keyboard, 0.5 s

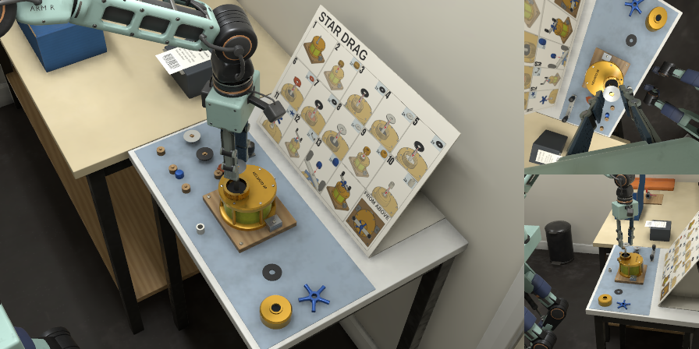R -36 902 803, 1 100 0, -33 0 -94, 36. Base. Camera 1857, 1 76 65, 100 -1 0

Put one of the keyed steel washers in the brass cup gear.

> f18 w1 x4
